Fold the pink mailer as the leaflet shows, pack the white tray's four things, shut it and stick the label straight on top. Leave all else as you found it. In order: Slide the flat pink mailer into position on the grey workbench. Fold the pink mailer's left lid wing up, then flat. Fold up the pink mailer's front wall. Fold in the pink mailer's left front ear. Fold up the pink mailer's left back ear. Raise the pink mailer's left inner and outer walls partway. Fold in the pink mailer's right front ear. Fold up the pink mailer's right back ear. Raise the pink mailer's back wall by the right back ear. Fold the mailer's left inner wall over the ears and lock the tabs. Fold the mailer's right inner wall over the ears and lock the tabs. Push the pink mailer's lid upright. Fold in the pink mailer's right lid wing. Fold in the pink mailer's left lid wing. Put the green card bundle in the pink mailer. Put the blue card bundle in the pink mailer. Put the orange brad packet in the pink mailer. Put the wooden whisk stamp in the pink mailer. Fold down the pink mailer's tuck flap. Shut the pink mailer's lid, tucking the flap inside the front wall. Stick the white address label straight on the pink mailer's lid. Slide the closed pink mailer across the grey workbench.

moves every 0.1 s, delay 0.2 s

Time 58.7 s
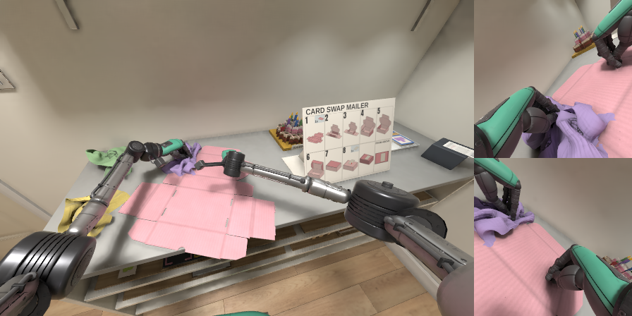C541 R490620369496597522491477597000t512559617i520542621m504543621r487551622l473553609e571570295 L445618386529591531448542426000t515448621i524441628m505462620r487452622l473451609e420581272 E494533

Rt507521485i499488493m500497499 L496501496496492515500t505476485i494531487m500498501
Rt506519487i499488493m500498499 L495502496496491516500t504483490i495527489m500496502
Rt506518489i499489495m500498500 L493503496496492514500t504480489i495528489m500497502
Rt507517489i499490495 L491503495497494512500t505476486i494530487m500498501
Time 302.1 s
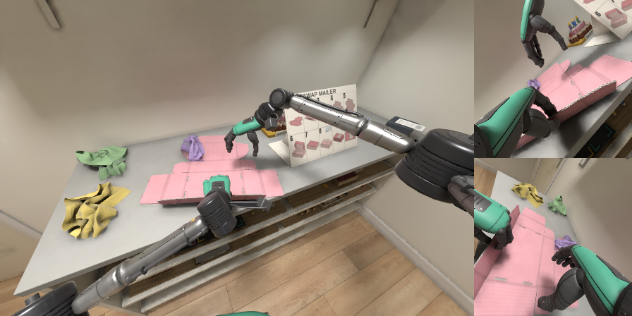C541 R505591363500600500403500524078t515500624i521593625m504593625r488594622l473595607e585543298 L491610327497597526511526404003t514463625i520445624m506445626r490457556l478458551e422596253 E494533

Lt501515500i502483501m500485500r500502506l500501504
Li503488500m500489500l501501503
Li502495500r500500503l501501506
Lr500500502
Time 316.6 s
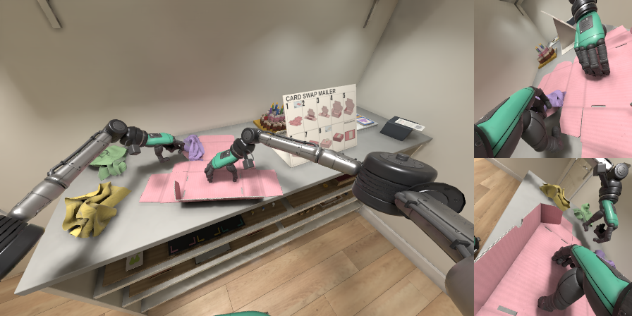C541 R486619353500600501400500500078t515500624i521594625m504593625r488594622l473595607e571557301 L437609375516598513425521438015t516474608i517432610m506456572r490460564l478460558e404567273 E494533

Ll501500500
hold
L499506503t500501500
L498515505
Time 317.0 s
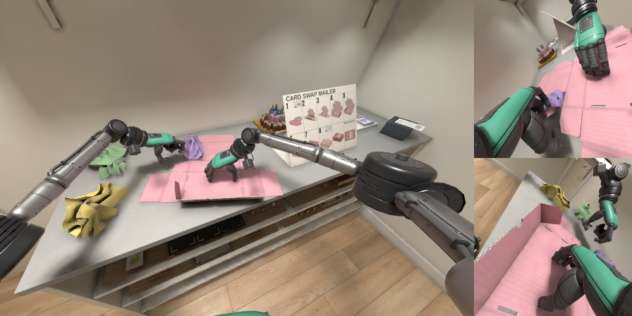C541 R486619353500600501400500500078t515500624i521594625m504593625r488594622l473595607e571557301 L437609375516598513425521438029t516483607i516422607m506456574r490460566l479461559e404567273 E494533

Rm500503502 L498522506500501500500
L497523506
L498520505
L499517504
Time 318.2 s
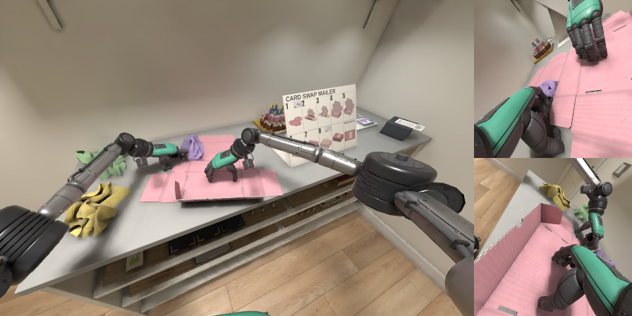C541 R486619354500600501400500500078t515500624i521594625m504594625r488594622l473595607e571557301 L436622377516598513424521438029t516483607i516422607m506456574r490460566l479461559e411569276 E494533

L509503503
L509503502t500501500e500499500
Rm500503502 L508503502t501500500
L507502502
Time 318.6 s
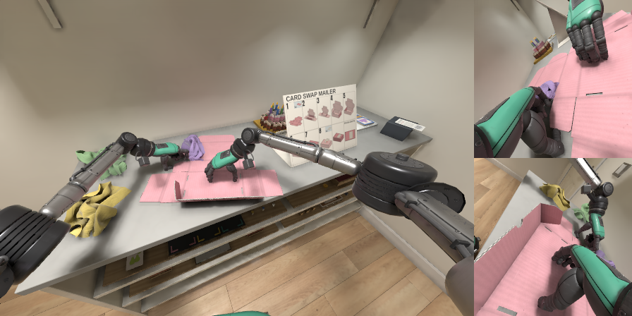C541 R487619354500600501400500500078t515500624i521594625m504593625r488594622l473595607e571557301 L439622377515598513424520438031t514485607i516422607m506456574r490460566l479461559e411569276 E494533

L506499502501500499500
Rm500504502 L505494502502500498500t504497499
Rm500505502 L506489502502500496500t505496499
L507486502502500495500
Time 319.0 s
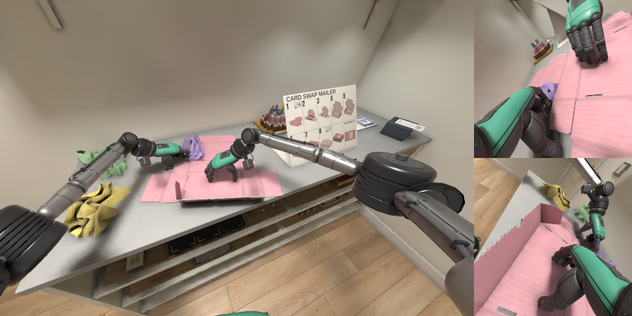C541 R486619353500600501400500500078t515500624i521594625m504592625r488594622l473595607e571557301 L439621377516598515424522439033t513487608i516422607m506456574r490460566l479461559e410569275 E494533

L509485501503500495500t505496498
L511484501504500495500t506496498
Rm500506502 L514485502504500494500
L516486502504500494500
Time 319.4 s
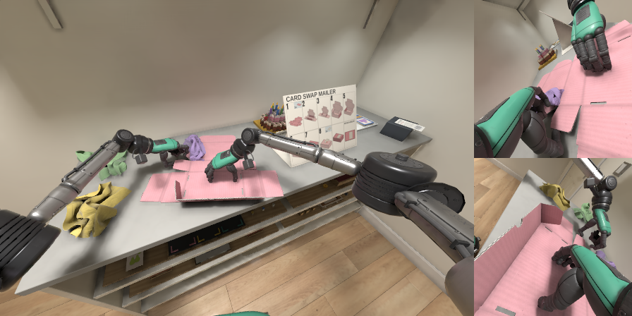C541 R487619354500600501400500500078t515500624i521594625m504592625r488594622l473595607e571557301 L441614377522596519425529440030t514484607i516422607m506456574r490460566l479461559e408570273 E494533

Rm500507502 L517490502503500494500t505498499
L516493502503500495500
L512498502502500496500t503501500
Rm500507503 Lt502503501
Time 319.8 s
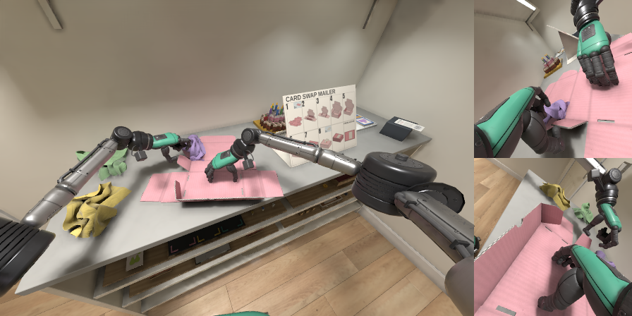C541 R487619354500600501400500501078t515500624i521594625m504593625r488594622l473595607e571557301 L446607378529593524428538442026t518480605i516422607m506456574r490460566l479461559e407571272 E494533

Ri499499501 Lt501503501
Lt500504501
Lt500504501
Lt500504501
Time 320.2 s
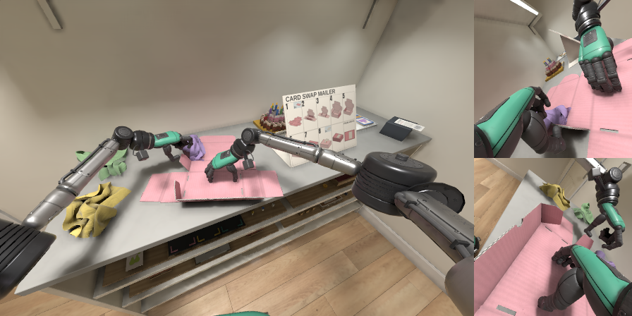C541 R487619354500600501400500501078t515500624i521593626m504593625r488594622l473595607e571557301 L447606378530592525429539442028t518482606i516422607m506456574r490460566l479461559e407571272 E494533

L501507501t500503501
Ri501500499 L498510501497504504500
Rm500508502 L493514500494508508500t500502500
L488516498493509509500
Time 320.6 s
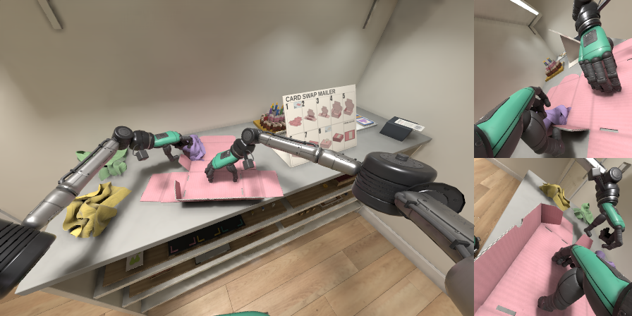C541 R487619354500600501400500501078t515500624i521593626m504593625r488594622l473595607e571557301 L446607378529593523427537443030t516484607i516422607m506456574r490460566l479461559e407571273 E494533

L485518497494507508500
L484518497495505506500t502501500
Rm499508502 L485518498497503504500t500499500
L491520499499503502500
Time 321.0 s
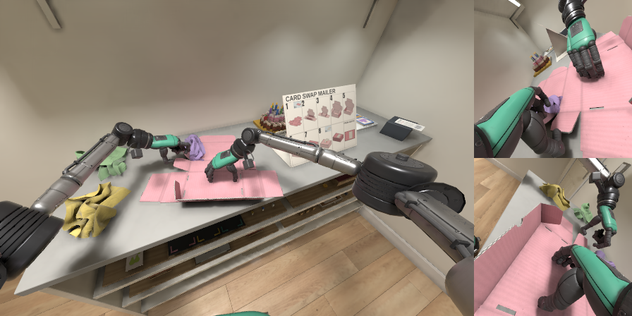C541 R486619353500600501400500500078t515500624i522593625m504593625r488594622l473595607e571557300 L440613375520597513417524449031t516485607i516422607m506456574r490460566l479461559e411566277 E494533

L500522500499503500500
L511514501499503500500
L518503501499501501500
L519492501
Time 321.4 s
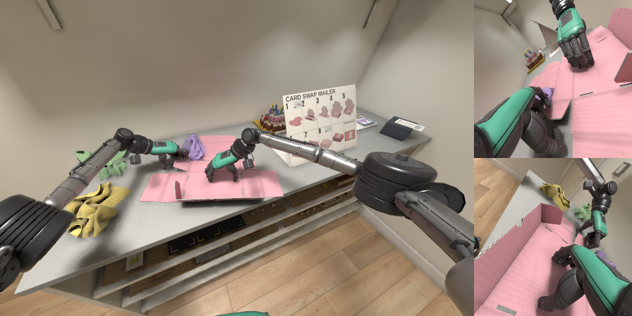C541 R487619353500600501400500500078t515500624i522593625m504593625r488594622l473595607e571557300 L440620375519598511415522452030t516484607i516422607m506456574r490460566l479461559e415566280 E494533

L516485501500500501500
Rm499508502 L516482503
L520485503e497495502
L523490503e500497502
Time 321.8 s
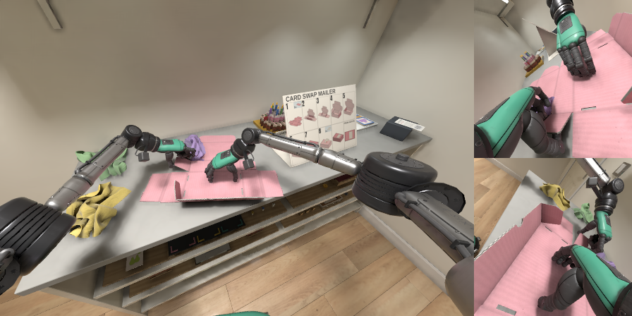C541 R487619354500600501400500500078t515500624i522593625m504593625r488594622l473595607e571557301 L448615375518598511415521452030t516484607i516422607m506456574r490460566l479461559e413567279 E494533

L524494503
Rm499509502 L526500503
L525505504t500499499
L524512503
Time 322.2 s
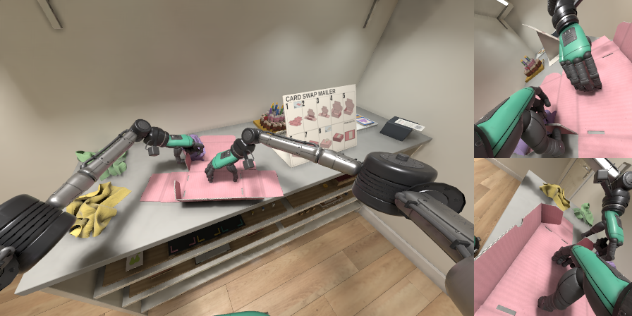C541 R487619353500600501400500500078t515500624i522593625m504593625r488594622l473595607e571557301 L458611375518598511415521452030t516484607i516422607m506456574r490460566l479461559e415566280 E494533

L521516503
L518520502
L513521503
L504510502
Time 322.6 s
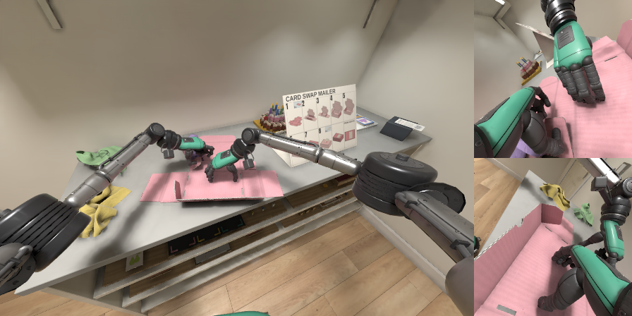C541 R487619353500600501400500500078t515500624i522593625m504593625r488594622l473595607e571557301 L467616376518598511415521453029t516483607i516422607m506456574r490460566l479461559e420568281 E494533

L494493501t500501500
L484483501
L480483501
L478488501
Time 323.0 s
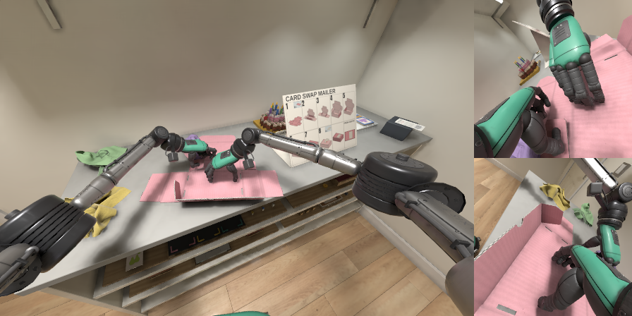C541 R487619353500600501400500500078t515500624i522593625m504593625r488594622l473595607e571557301 L466615376518598511415521452029t516484607i516422607m506456574r490460566l479461559e419568281 E494533

Rm500509502 L477492501
L476497500
L475501500
L476501503
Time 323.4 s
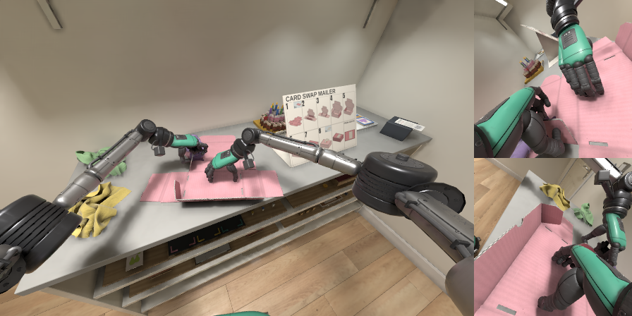C541 R487619353500600501400500500078t515500624i522593625m504593625r488594622l473595607e571557301 L457611375518598511415521452030t516484607i516422607m506456574r490460566l479461559e414567279 E494533

L478495507
L478483506
L476473502499499500500e486485499
Rm499509502 L471478487499497500500
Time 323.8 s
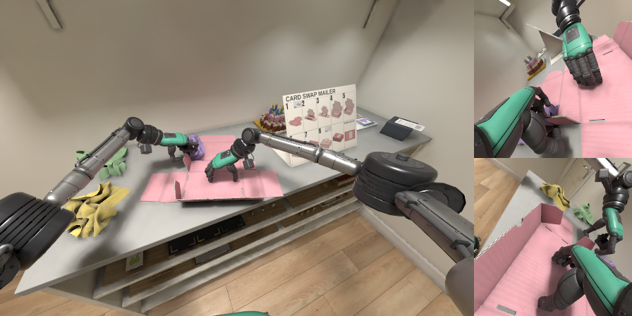C541 R487619353500600501400500500078t515500624i522593625m504593625r488594622l473595607e571557300 L447608376518598511415521452030t516484607i516422607m506456574r490460566l479461559e413564280 E494533

L469492469500495500500
L469508457500494500500
L470516456499494500500
L470524461499494499500
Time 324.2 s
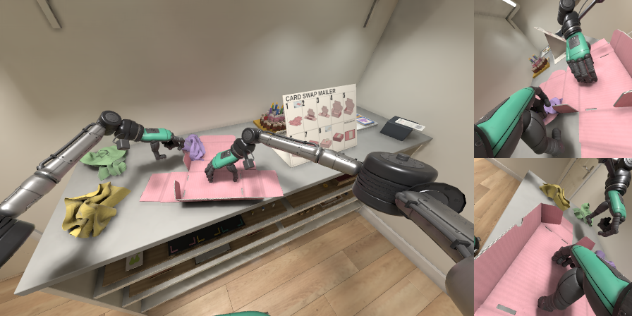C541 R487619353500600501400500500078t515500624i522593625m504593625r488594622l473595607e571557301 L435602365517598513418521447030t516484607i516422607m506456574r490460566l479461559e397566267 E494533

Rm499510502 L469528467499495499500
L471528477499496500500
L475526486499497500500
L484523494
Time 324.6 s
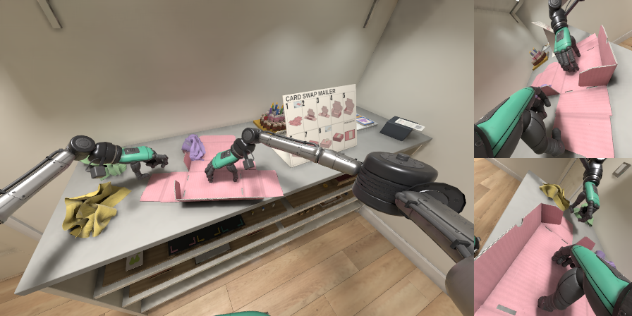C541 R487619353500600501400500500078t515500624i522593625m504593625r488594622l473595607e571557301 L423612351516598513422521441030t516484607i516422607m506456574r490460566l479461559e387569250 E494533

L492520498
L497518501
L500518501e502502501
L500513502
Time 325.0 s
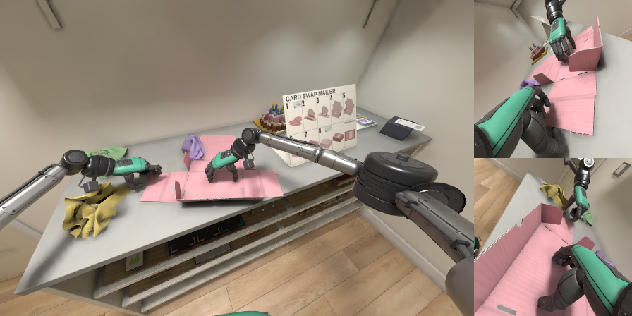C541 R487619353500600501400500500078t515500624i522593625m504593625r488594622l473595607e571557301 L419620349516598513423521440030t516484607i516422607m506456574r490460566l479461559e387571248 E494533

hold
hold
hold
L502504501
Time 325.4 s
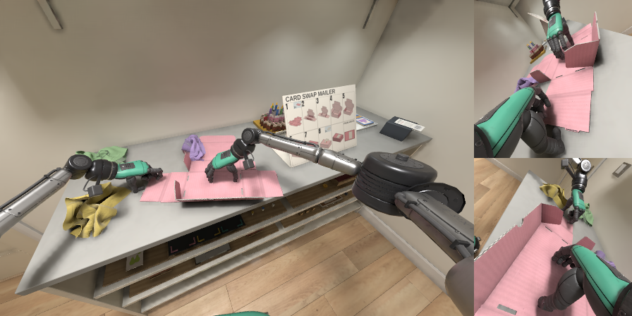C541 R487619354500600501400500500078t515500624i522593625m504594625r488594622l473595607e571557301 L419622349516598513423520440029t516483607i516422607m506456574r490460566l479461559e387571249 E494533

L505503501
Rm500509502 L508503501
Ri499500501 L509503501
L508503501t501500500
L506502502
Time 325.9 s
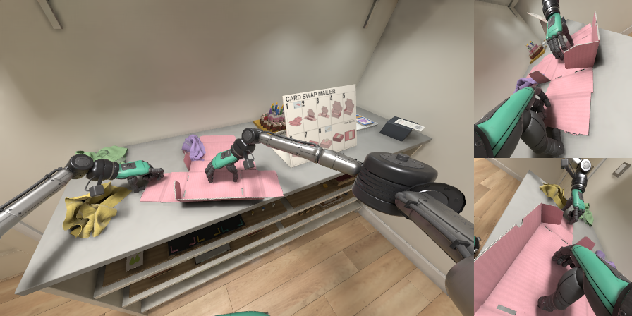C541 R487619354500600501400500500078t515500624i522593625m504593625r488594622l473595607e571557301 L421622349515598513423520440031t514485607i516422607m506456574r490460566l479461559e387571248 E494533

L505499502500500498500t504499500
Rm500511501 L505494502501500497500
L505489502502500496500t505497499
Rm499511501 L507486501503500495500t506496498
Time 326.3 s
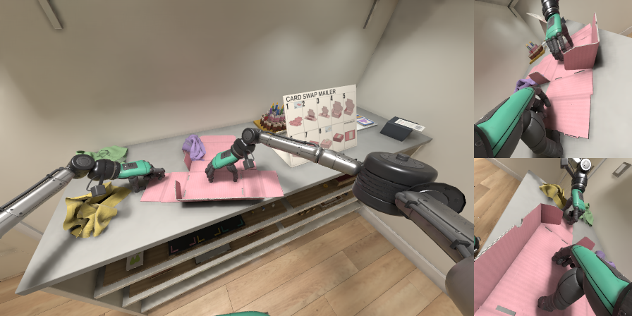C541 R487619354500600501400500501078t515500624i521593626m504592625r488594622l473595607e571557301 L422622349516598513423521440032t513486608i516422607m506456574r490460566l479461559e387571248 E494533

L509485501503500495500
L512485502503500495500
Ri501500499m499512501 L514486502503500494500t507496498
L517487502504500493500t507496498
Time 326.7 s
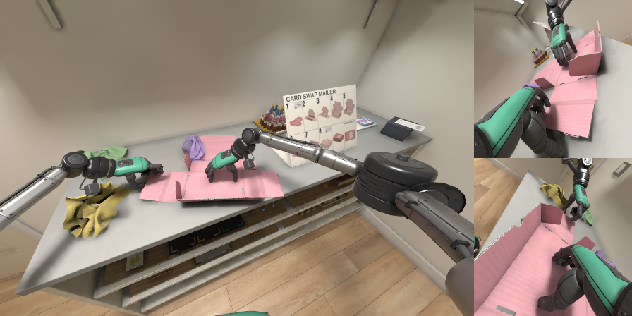C541 R487619354500600501400500501078t515500624i520593626m504593625r488594622l473595607e572557301 L423615349521596518424528441031t514486608i516422607m506456574r490460566l479461559e386570246 E494533

L519489502504500493500
Rm499512502 L519493502503500494500
L514500502
hold
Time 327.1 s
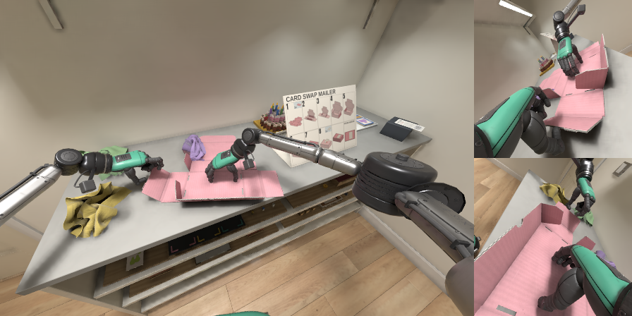C541 R487619354500600501400500501078t515500624i521593625m504594625r488594622l473595607e571557301 L427608349529593524427537443027t517481606i516422607m506456574r490460566l479461559e385571245 E494533

Ri500500501 Lt502503501
Rm500510502 L502507501500500499500t501504501
Lt501505501
Lt501505501
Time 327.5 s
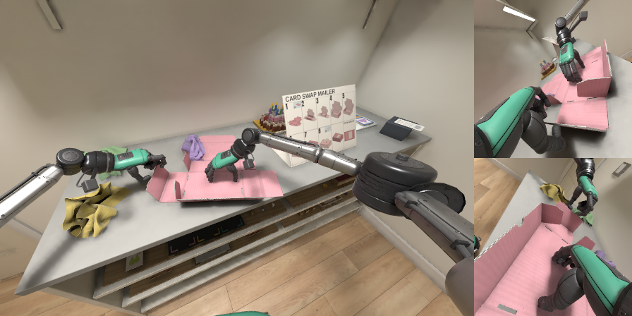C541 R487619354500600501400500500079t515500624i521594625m504594625r488594622l473595607e571557301 L429607349530592524427539443026t518480605i516422607m506456574r490460566l479461559e385571244 E494533

Lt501505501
Lt501505501
Ri499500499 L498510501497503503500
L491514501493508508500
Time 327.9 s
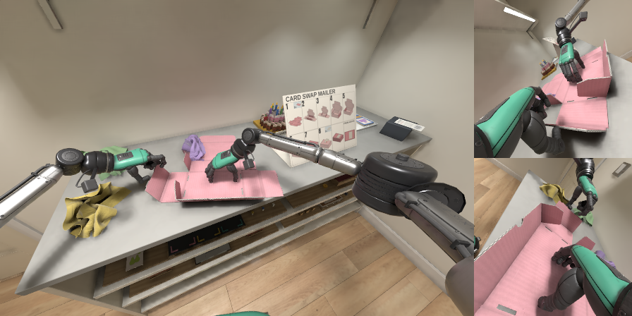C541 R487619354500600501400500501078t515500624i521593626m504594625r488594622l473595607e571557301 L429606349530592525427539444029t516483606i516422607m506456574r490460566l479461559e385571244 E494533

L486518500492512510500
L483519497494513508500t503502500
L484519496497514506500
Ri500500501 L487520496498515504500t499499499
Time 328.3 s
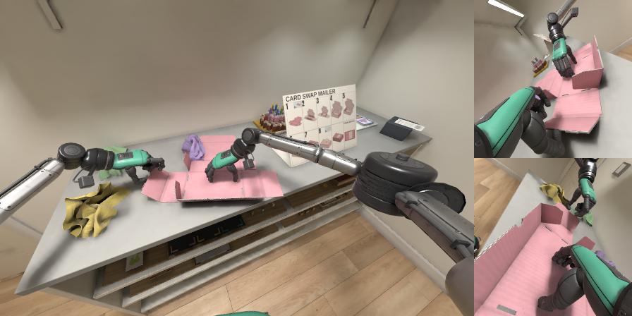C541 R487619353500600501400500500078t515500624i521593625m504594625r488594622l473595607e571557300 L424611348522596514417526451032t517486607i516422607m506456574r490460566l479461559e387570250 E494533

L497518498499516501500t498498499
L507513500500515499500
L515502502500511499500
L518490504500506499500
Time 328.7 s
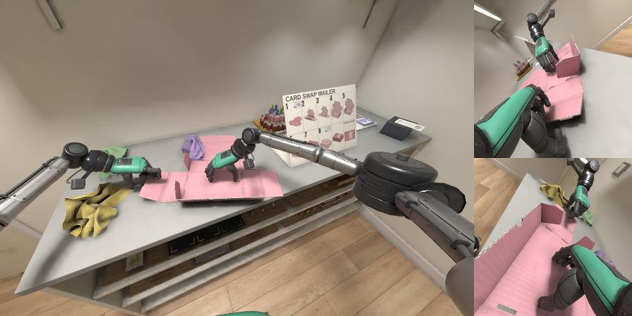C541 R487619354500600501400500501078t515500624i520594626m504594625r488594622l473595607e571557301 L421618346521597508407522469030t517485607i516422607m506456574r490460566l479461559e392571257 E494533

Rm499510501 L519482505500503498500
L518478504500501497500e499495503
L517476503500501496500e497494501
Rm498510502 L515476502501500495500
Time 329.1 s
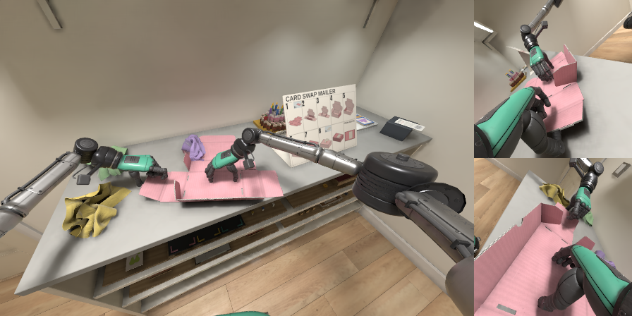C541 R487619354500600501400500501078t515500624i520593626m504594625r488594622l473595607e571557301 L429613347524597507406525478030t516484607i516422607m506456574r490460566l479461559e393570260 E494533

Ri501500499 L517478503501500495500
L519480503501500495500
Rm499510502 L522483503501500494500t500499500
L524485503501500494500
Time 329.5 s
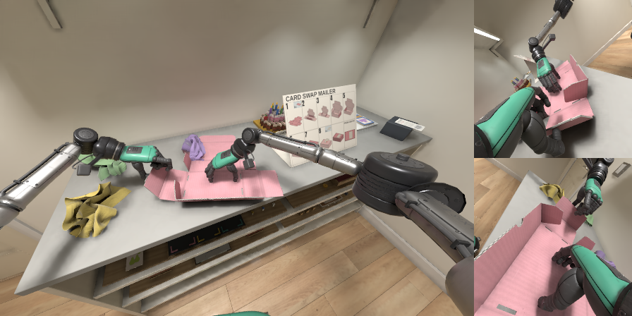C541 R487619353500600501400500500078t515500624i521593625m504594625r488594622l473595607e571557301 L436603347530595508407531479030t516484607i516422607m506456574r490460566l479461559e393569260 E494533

L525487503501500494500
L526489504501500494500
L527494503500500494500
L528498504501500495500
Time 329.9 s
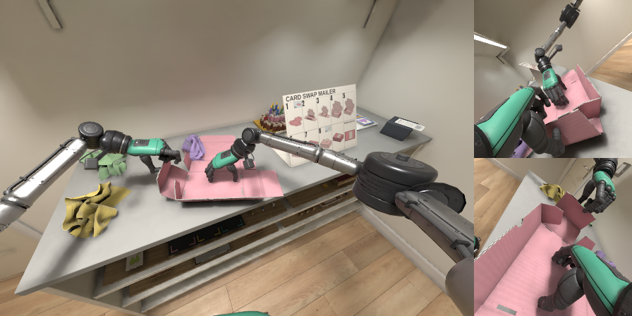C541 R487619353500600501400500500078t515500624i521593625m504594625r488594622l473595607e571557301 L447596348537592510410539479030t516484607i516422607m506456574r490460566l479461559e394570261 E494533

L528501503501500495500t499500500
L526502503501500496500
L510502503500500497500
L489501502500500499500e495496498
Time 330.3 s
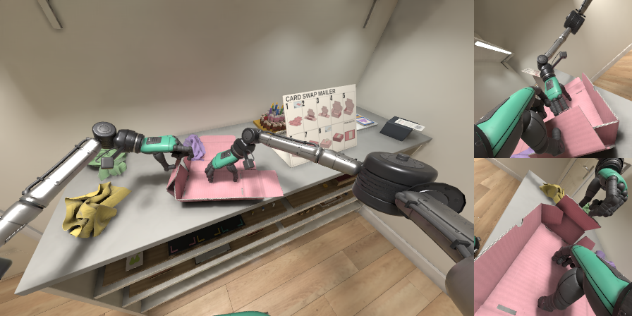C541 R487619353500600501400500500078t515500624i521593625m504594625r488594622l473595607e571557301 L459594348544589511413545480029t516483607i516422607m506456574r490460566l479461559e398573262 E494533

L472501501499500501500
Rm499509501 L466501500499500502500t500501500
R501506499 L466504500499500502500
R501495499 L467508500t501501500
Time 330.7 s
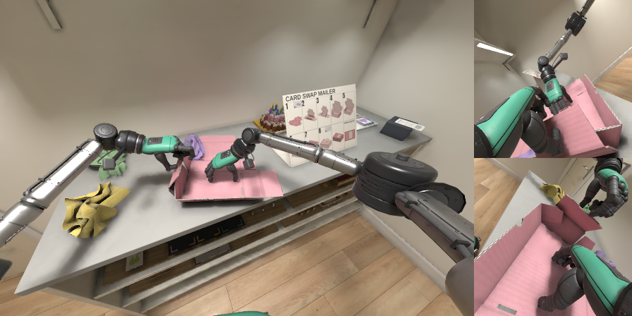C541 R487619353500600501400500500078t515500624i521593625m504594625r488594622l473595607e571557301 L454594348544589511413545480029t515484607i516422607m506456574r490460566l479461559e395571261 E494533

R500482499e500485504 L468512500499500502500
R500471499m500502500e503481504 L470515499
R510470495503502500500m501493499 L474515498500500502500
R524477490506504502500m501492499 L478513498500500502500
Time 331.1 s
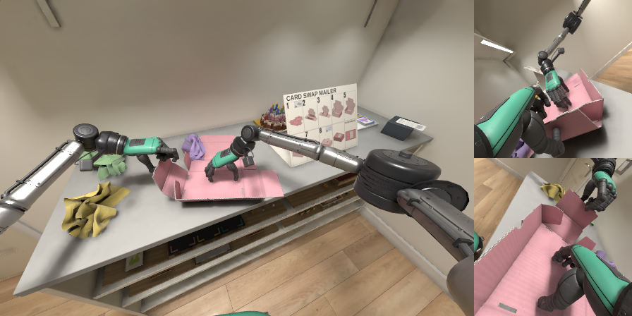C541 R487614352503600500400503500083t515500624i521593625m503602626r488594622l473595607e573552300 L440598347542590510412543479030t516484607i516422607m506456574r490460566l479461559e393570258 E494533

R538483482509506503500m501494499 L483501499500500502500
R545486474512508504500i500500501m500497500 L488486499
R546489467513509505500 L492475499499501504500
R544491462513509505500 L496472498499502508500
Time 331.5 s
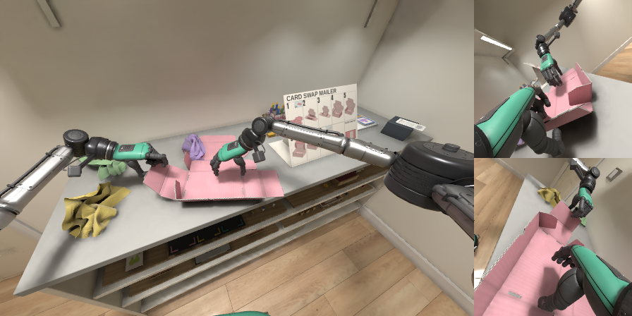C541 R498605348501599510400500507079t515500624i521593625m504594625r488594622l473595607e593548293 L432600347540591510411541479030t516484607i516422607m506456574r490460566l479461559e392569258 E494533

R542495459513508504500 L504474499498504512500
R540498458514508504500 L511479500497505515500
R538504460514509505500 L524485501497506517500e506482518
R537510463514510505500 L534488502497505517500
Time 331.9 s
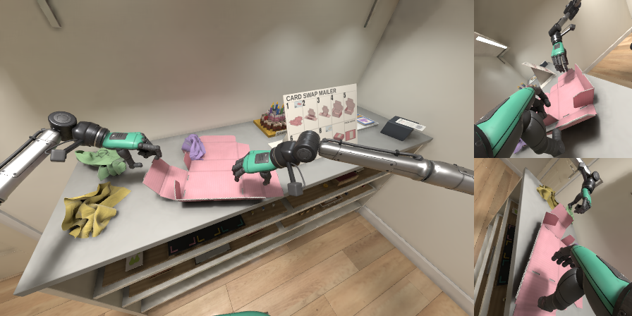C541 R517601333497595531402490519078t515500624i521593626m504593625r488594622l473595607e616545271 L431590346529596506406529482030t516484607i516422607m506456574r490460566l479461559e392563262 E494533

R531516471512508505500 L535490503498505515500
R523521482510506504500 L528492503498504511500
R518524491508505502500 L521494503499503509500
R513520492506504501500 L513497502499501506500
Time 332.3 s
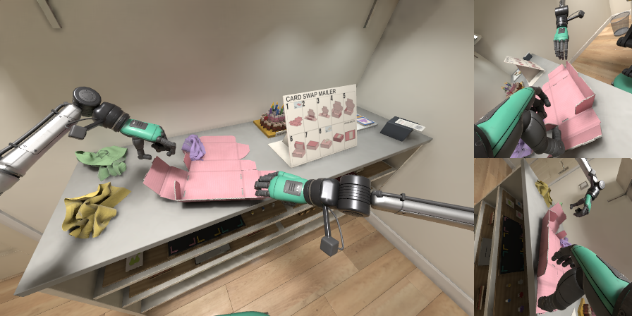C541 R531605321494587549407478528078t515500624i521593626m504593625r488594622l473595607e626542250 L442585347506600501401507489030t516484607i516422607m506456574r490460566l479461559e396558270 E494533

R509512489505503501500
R503501487 L501499499500500500500
R500494486
R499493490 L500500500
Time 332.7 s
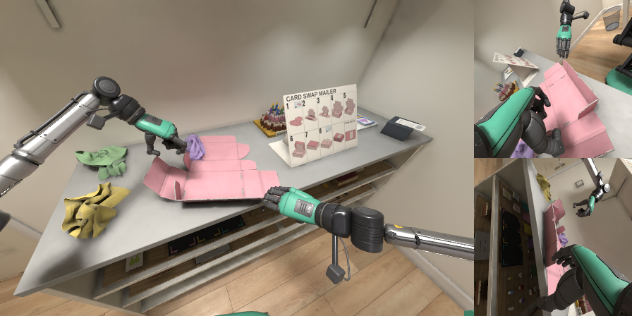C541 R536612316495583556409474531078t515500624i521593626m504593625r488594622l473595607e627540245 L447584347499600500400499490030t516484607i516422607m506456574r490460566l479461559e398557272 E494533

hold
hold
hold
hold
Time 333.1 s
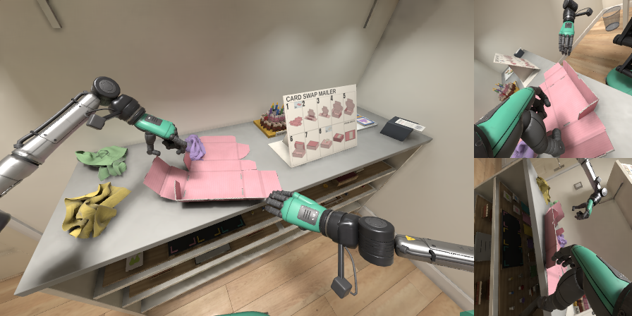C541 R536610313495583556409474531078t515500624i521593626m504593625r488594622l473595607e627539243 L447584348500600500400500491030t516484607i516422607m506456574r490460566l479461559e399557272 E494533

hold
hold
L500498498
hold
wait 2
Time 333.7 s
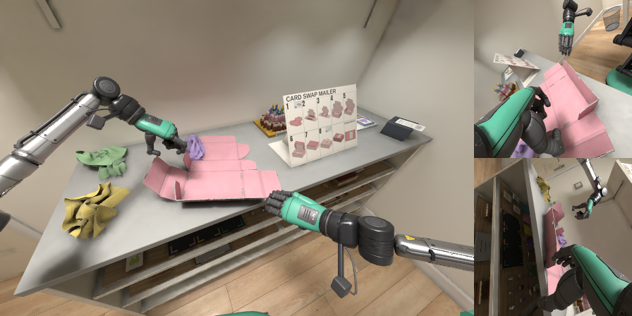C541 R536610313496583556409474531078t515500624i521593626m504593625r488594622l473595607e627539243 L447584347500600500400500491030t516484607i516422607m506456574r490460566l479461559e398557272 E494533

L500500500i500500501
Lt501502506i500496508m500500507
Lt502510513i502486515m499494525
Lt501519515i506478515m499470544
Lt497523509i506480508m500445541
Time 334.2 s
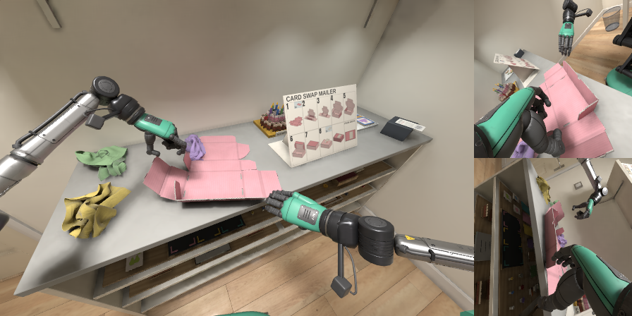C541 R536610313496583556409474531078t515500624i521593626m504593625r488594622l473595607e627539243 L447584347500600500400500491037t517488614i516415617m506456585r490460566l479461559e398557272 E494533

Lt498516503i505492502m501450522
Lt499508500i503496500m501467505
Lt500503499m501486499
hold
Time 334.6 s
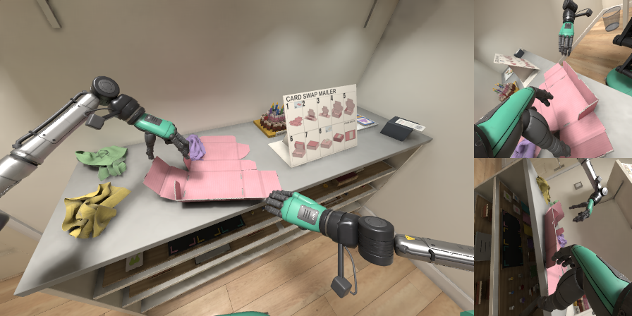C541 R535610313496583556409474531078t515500624i521593626m504593625r488594622l473595607e627539244 L447584347500600500400500491096t516511623i523396625m506400626r490460566l479461559e398557272 E494533

hold
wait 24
Rt500499501i499502500m500493499r500498500
Rt500495500i497506499m500473490r500481496l501490503
Rt500491500i495510499m501459472r501455478l504463499
